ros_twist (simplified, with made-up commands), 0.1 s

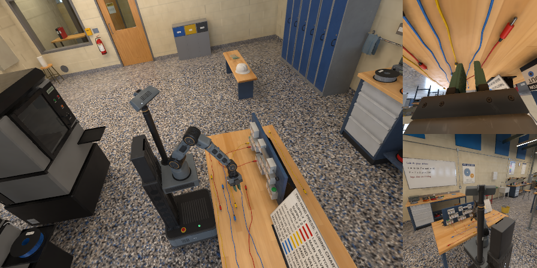R 434 -272 76, 7 -39 -92, 99 16 0, 20. Base. Camera 216 -1064 1327, 4 76 -65, 97 -19 -15

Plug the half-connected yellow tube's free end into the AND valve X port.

twist: {linear: {x: -0.092, y: -0.182, z: -0.014}, angular: {x: 0.00, y: 0.03, z: -0.58}}
gripper: {position: 0.020}
cmd_vel: {linear: {x: 0.000, y: 0.000}, angular: {z: 0.00}}
